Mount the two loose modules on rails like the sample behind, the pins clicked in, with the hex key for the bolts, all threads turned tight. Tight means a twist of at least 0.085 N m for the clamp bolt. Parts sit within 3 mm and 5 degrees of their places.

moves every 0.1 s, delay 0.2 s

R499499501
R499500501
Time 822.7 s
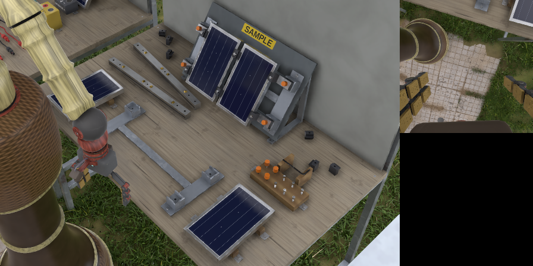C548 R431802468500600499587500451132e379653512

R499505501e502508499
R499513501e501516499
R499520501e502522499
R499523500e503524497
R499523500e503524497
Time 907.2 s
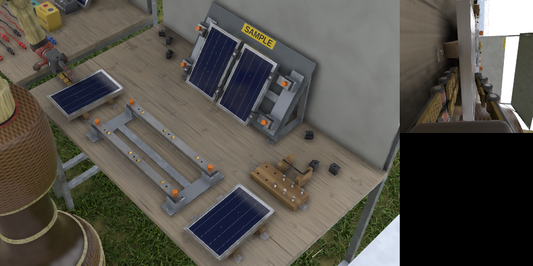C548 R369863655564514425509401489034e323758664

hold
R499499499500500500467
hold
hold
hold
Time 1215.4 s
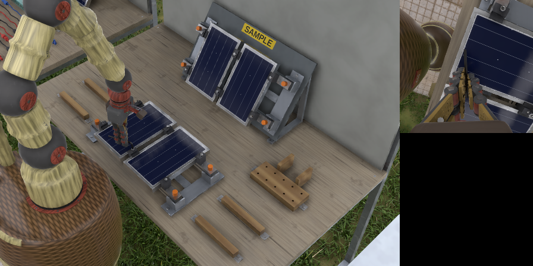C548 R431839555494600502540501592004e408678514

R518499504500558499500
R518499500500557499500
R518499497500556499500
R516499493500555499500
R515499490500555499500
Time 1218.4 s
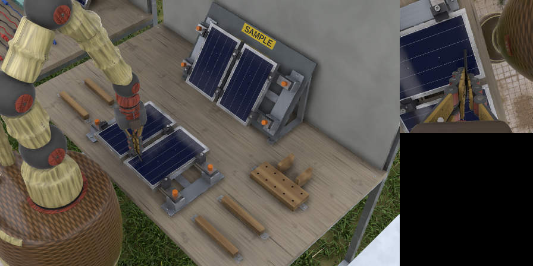C548 R444838542503600495410500455004e409677509

R505499516501442500500
R502499517501443500500
R499499516501444500500
R495498515501444500500
R491498513500444500500
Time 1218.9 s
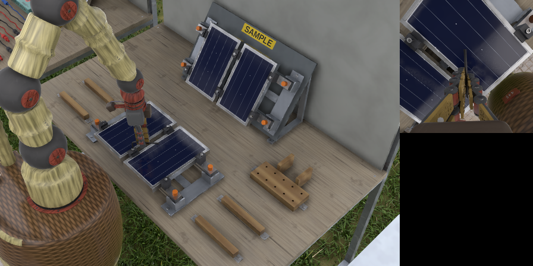C548 R449838551506600500508500400004e412677513

R488499511500445500500
R486499508501445501500
R484498505501444501500
R484498502500444500500
R483498499500444500500
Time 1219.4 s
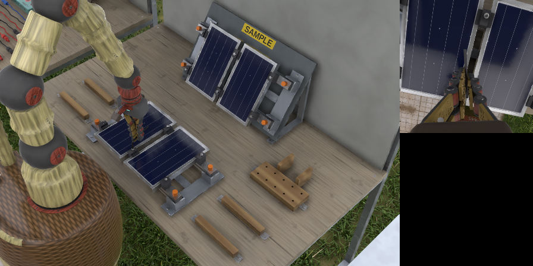C548 R444838559503600505590500457004e411677516

R482499495500443501500
R483499492500442501500
R486498488501442501500
R488498485501442501500
R492499482500442500500
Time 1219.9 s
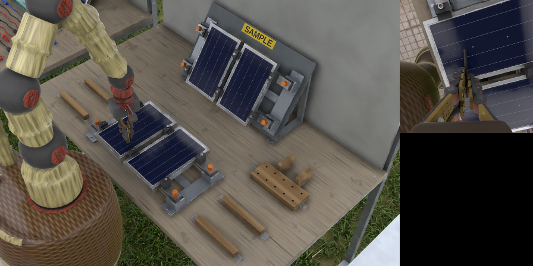C548 R434838558497600505582500558004e408677514

R495501482500445500500
R498501486500457500500
R500501491500472500500
R501500496500489500500
R500501499500500500500
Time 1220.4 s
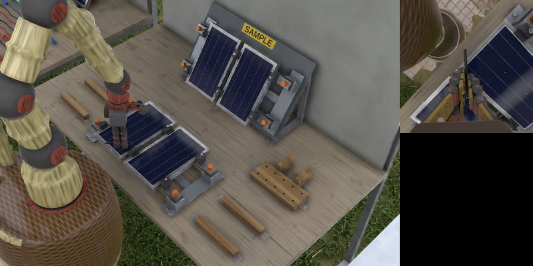C548 R431838550494600500496500600004e406678510

R500501500500504500500
R500502500500504500500
R500501499500503500500
hold
hold
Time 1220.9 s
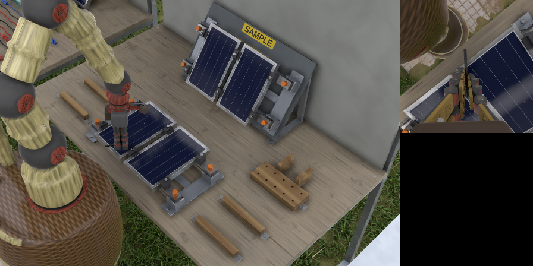C548 R431839550494600499490500599004e407678511

R501499503500515500500
R501499508500531500500
R504500513500545500500
R507500515500554499500
R511500514500558499500
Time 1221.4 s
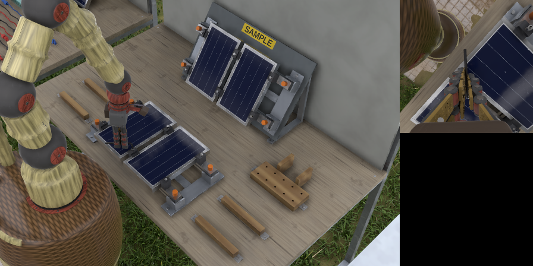C548 R431839551494600500506500600004e407678512

R514499511501558499500
R516499508501558499500
R518499504501557499500
R518499500500556499500
R518499497500556499500
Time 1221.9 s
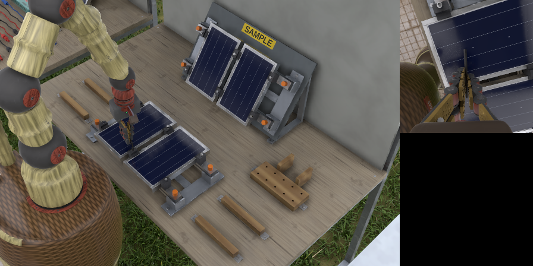C548 R435839559497600505587501549004e410678516

R517499493500556499500
R515499490500555499500
R513499487499555499500
R510499484499555499500
R507499482499556499500
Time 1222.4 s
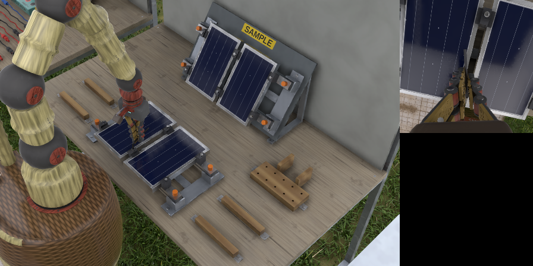C548 R446839558503600505579501439004e413678517

R504499481499556499500
R500499481499556499500e500500497
R496499481499557499500e499500497
R492499482499558500500
R489500484499558500500
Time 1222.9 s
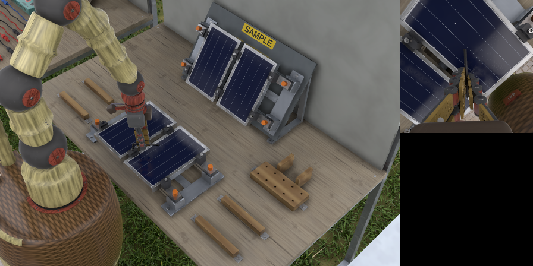C548 R449840549506600500487500401004e413678514

R486499487499558500500
R483499489500558500500
R482499494500559500500
R481499498500559501500
R483499501499552501500
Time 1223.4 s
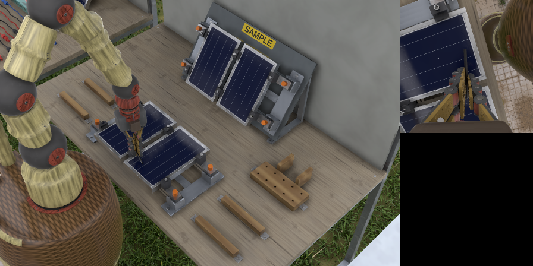C548 R444840542503600495411501455004e410678510

R488499503500540501500
R493499502500523501500
R499497499500505500500
R504496497501487500500
R508495495501472501500
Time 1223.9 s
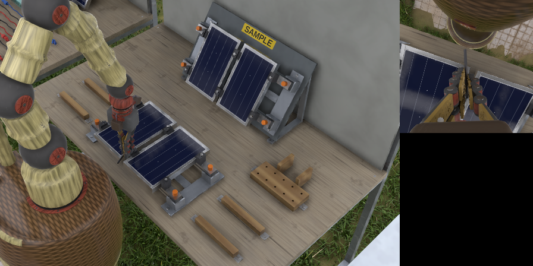C548 R436840542498600494410501543004e407678509

R512495496501460500500
R516496497500450500500
R517497501500444500500
R518498505500442500500
R516499508500442500500
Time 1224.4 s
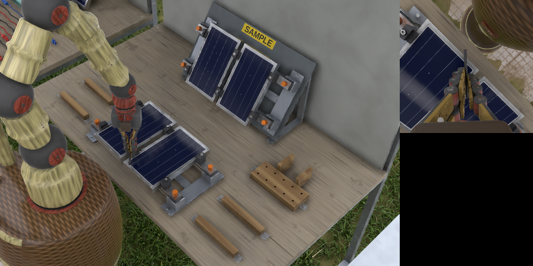C548 R440838541500600494401500489004e408677508

R513499511501442500500
R510498514501441500500
R506498516501442500500
R502498516501443500500
R499499516501444500500
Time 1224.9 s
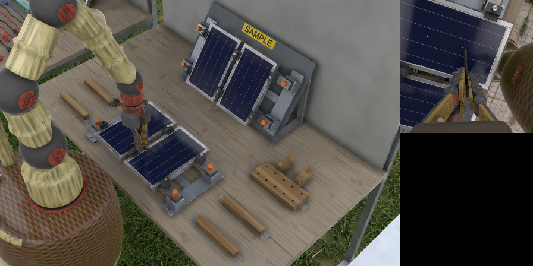C548 R448838547505600498464500407004e411677511

R495499515501444500500
R492498514500444500500
R489498512500444500500
R486499509501445501500
R484499506501445501500
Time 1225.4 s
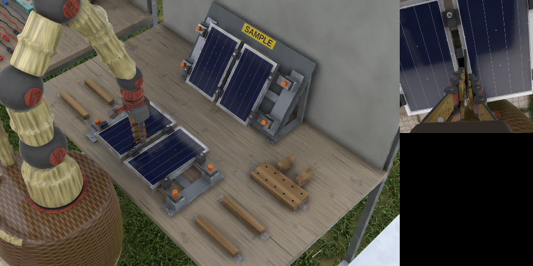C548 R447838556505600503564499423004e412677515

R483498502501444500500
R483498499500444500500
R482498495500443501500
R483498492500442501500
R485499489500442501500
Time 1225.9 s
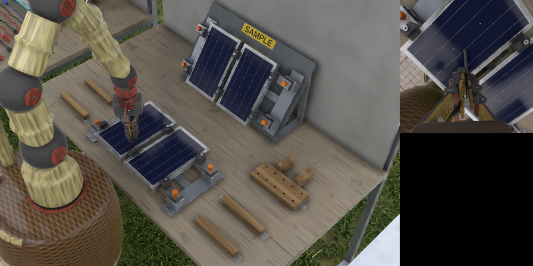C548 R438838560500600506599499516004e410677515

R488499485500442501500e498500496
R491499483501442500500e499500496
R494500482501445500500
R498501485500456500500
R500501490500470500500
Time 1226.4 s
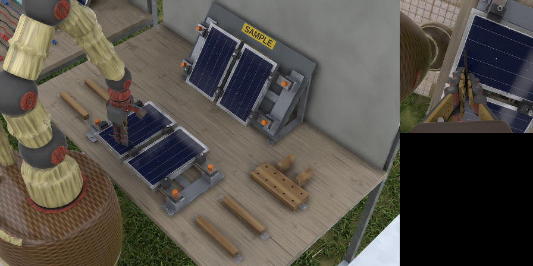C548 R431838554494600502532500595004e407677512

R500501495
R500501499500499500500
R500501500500504500500
R500501500500505500500
hold
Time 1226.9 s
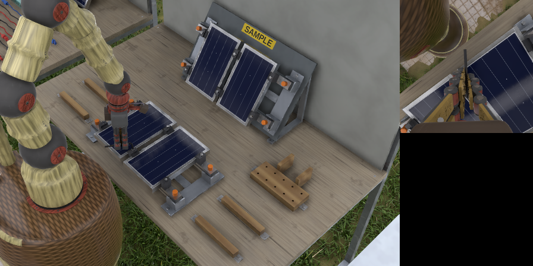C548 R431839550494600499487500599004e407678511

hold
R501500500500503500500
R501500504500515500500
R501500508500529500500
R504500513500544500500
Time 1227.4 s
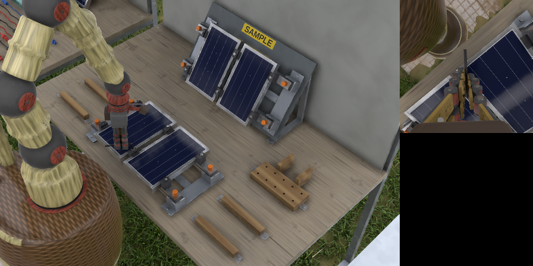C548 R430840550494600500493500600004e407678512

R507500515500554500500
R511500514501559500500
R514500512501560499500
R517500508500558499500
R518500504500557499500
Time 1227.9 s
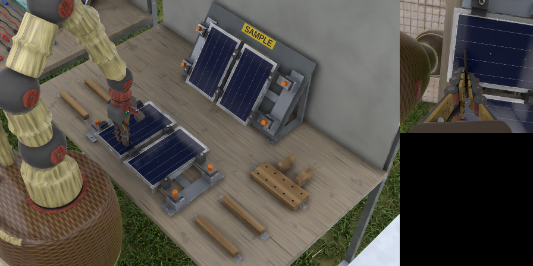C548 R432840556495600503560501580004e409678515

R518499500501556499500
R517499496501554499500
R516499493500554499500
R515500490499554499500
R513500487499553499500
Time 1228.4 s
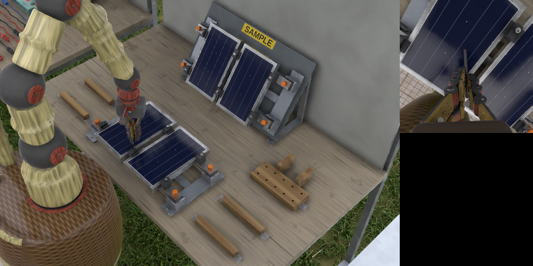C548 R442840560500600506597501476004e413678518

R510499485499553499500
R507499483500554499500
R504499481499555499500
R500499481499556499500
R496499481499557500500
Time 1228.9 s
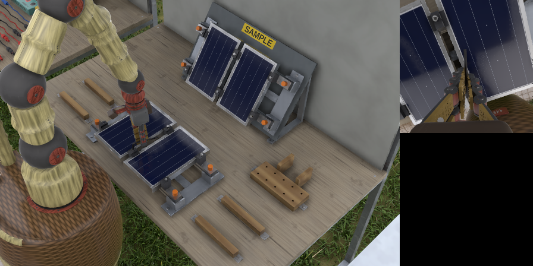C548 R448840554505600503541501409004e415678516

R492499481499559500500
R488499483499559500500
R486499486499557500500
R485500490500552501500
R486500493500545501500
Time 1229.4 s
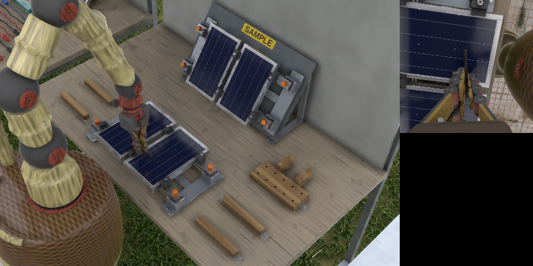C548 R446840544505600496431501428004e411678512

R487500496500538501500
R489500498500531501500
R491500499500523501500
R494500499500516501500
R496500499
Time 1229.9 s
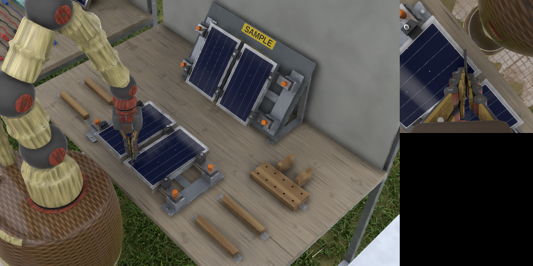C548 R440840541501600494400501497004e409678510

R498500499501503500500
hold
hold
R502499499500494501500
R504499499500489501500
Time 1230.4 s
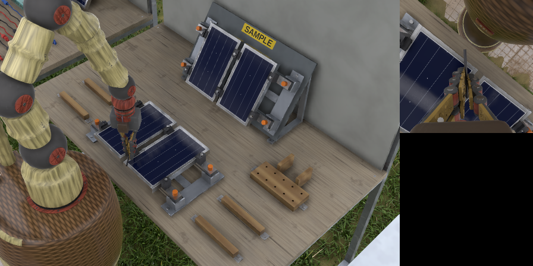C548 R439840541500600494401501511004e408678509

R503498499
R501496499
R501495499501498499500
R501493499501497500500
R500493499
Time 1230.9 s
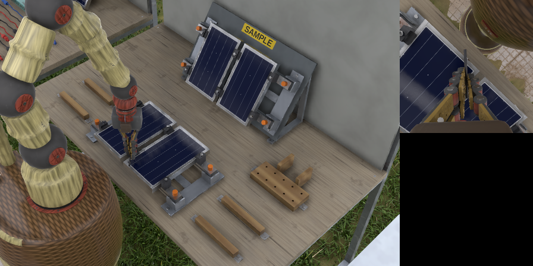C548 R440840541500600493400500502004e409678510

R500491499500500500500
R499483500500497500500
R497477501500490500500
R494482503500474500500
R492491507500459500500
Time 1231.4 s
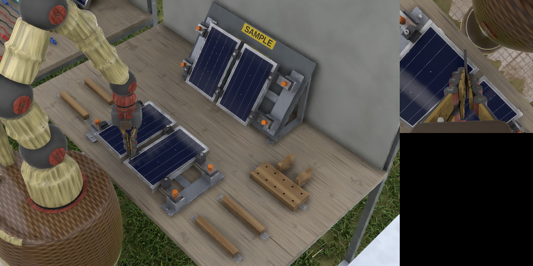C548 R440835542500600494400500498004e406676506

R490497509500450501500
R490499510500446501500
R490499510501445501500
R490499510501445501500
R489499509501446501500
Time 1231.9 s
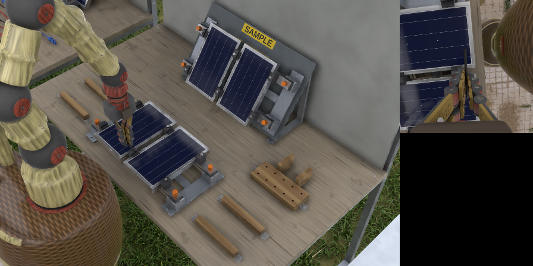C548 R435830546505600495429500430004e401673503

R489499509501446500500
R489499509500445500500
R489499510500445501500
R489499510500445501500
R490499510501445501500
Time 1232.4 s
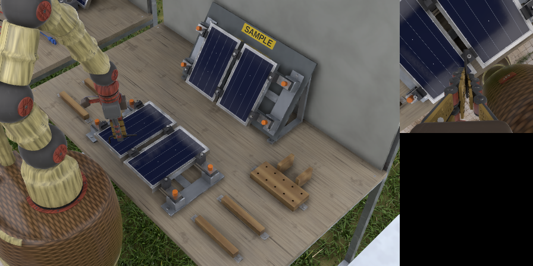C548 R429830552507600501524500403004e399673504

R489499509501445501500
R489498509500445501500
R489498509500445500500
R489499510501444500500
R489499510501444501500
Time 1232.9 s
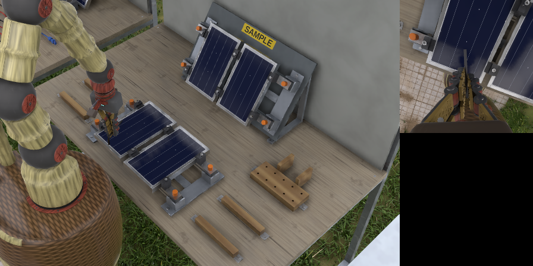C548 R424831558502600505592500461004e399672506

R489499509500445501500
R489499509501445501500
R489499509501445501500
R489498509501445500500
R489499509501445500500
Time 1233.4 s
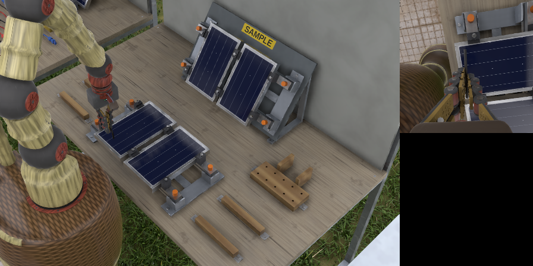C548 R417831564496600504574500567004e399674510

R489499509500445501500
R489499509500445501500
R489499510501445501500
R489499509501445501500
R490498508501448500500
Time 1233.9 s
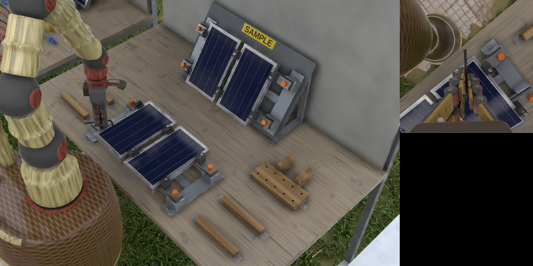C548 R411831570494600498480501598004e398676515

R491499508501452500500
R493504505501466501500
R496509502500480501500
R499507500500491500500
hold
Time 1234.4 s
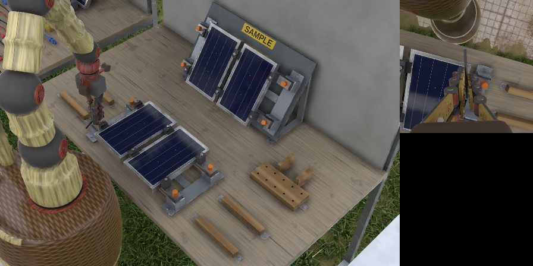C548 R406832575497600495411500546004e396678520

hold
hold
hold
hold
R500503498
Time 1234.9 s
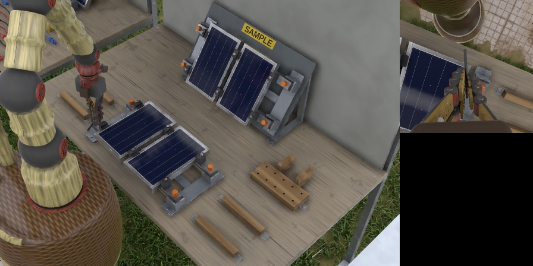C548 R406834575498600494408500539004e396679522

R500507498
R500508498
R500506498
R500504498
R500502498
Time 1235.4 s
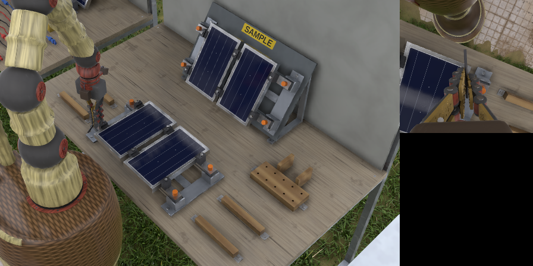C548 R406837575498600494408500539004e397680524

hold
R500501499
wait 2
R500499499
R500497499500502501500
R498497500500508500500
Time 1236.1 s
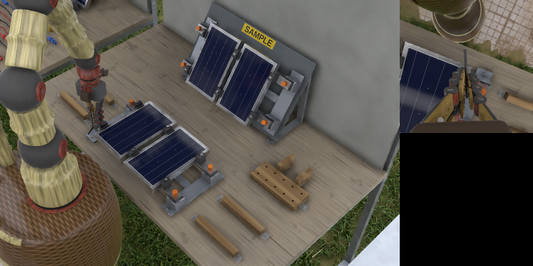C548 R406838575498600495408500539004e397680525

R496497501500514500500
R494498501500517500500
R495499501500517500500
R497500501500513500500
R499500500501507500500
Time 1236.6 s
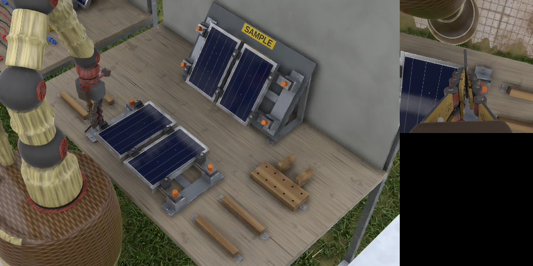C548 R404838576497600495417500555004e397680525

R499501500501504500500
R499502500500504500500
hold
hold
hold
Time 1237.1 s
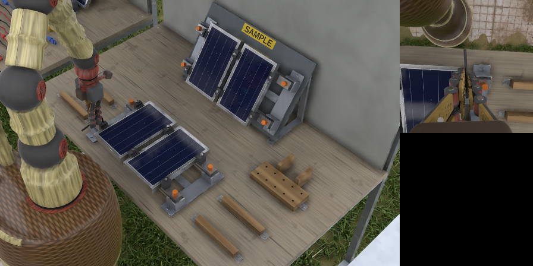C548 R403839577496600496426500567004e397681526

R497499502500514500500
R494499506500530500500
R493499511500543500500
R494499514501551500500
R497499516501555500500
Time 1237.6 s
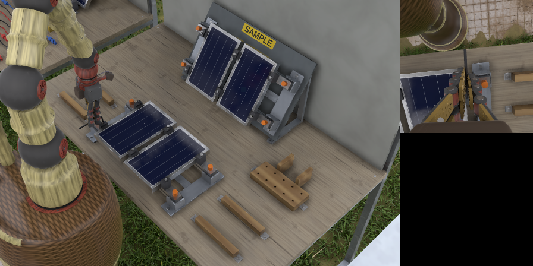C548 R402839578495600496443500582004e396681527

R501499517501556500500
R505499516500557500500
R508499515500557500500
R512499512501556499500
R514499509501556499500
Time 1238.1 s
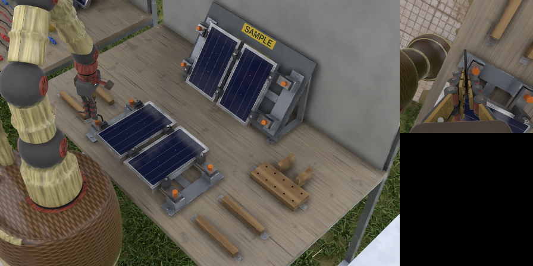C548 R401839587494600501529501596004e396682531

R516499505501556499500
R517499502500556499500
R518499498500556499500
R518499495500557499500
R516499491500557499500
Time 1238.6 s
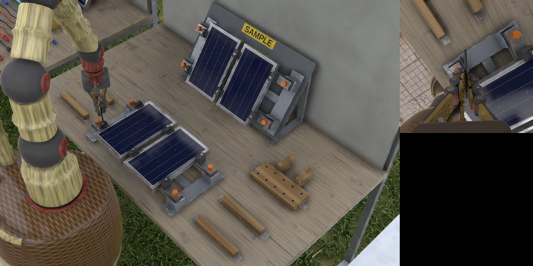C548 R409839593499600506599500510004e399682533

R514499488499556500500
R512499485499556500500
R509499483499556499500
R505499481499557499500
R501499480499557500500
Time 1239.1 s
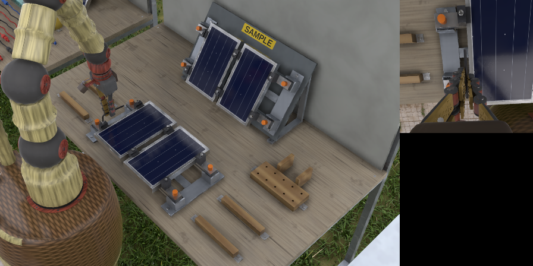C548 R417839589504600504558501418004e401682532

R497499480499556500500
R494499481499556500500
R490499483499557500500
R487499485499557500500
R485499489499556500500
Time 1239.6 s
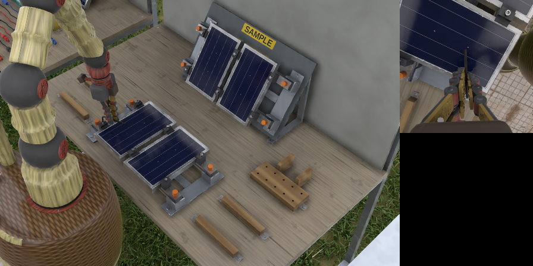C548 R418839579506600498457501410004e400681527

R484499492500554501500
R486499495500545501500
R490498498500531501500
R496497499499512501500
R501496499500495501500
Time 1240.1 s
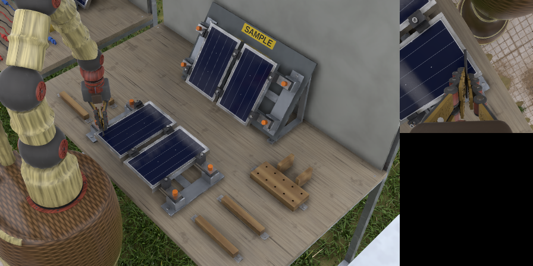C548 R410839574501600495401500487004e398681525

R506495499501479500500
R510494500501467500500
R514494504500455500500
R516496507500446500500
R514498511501442500500
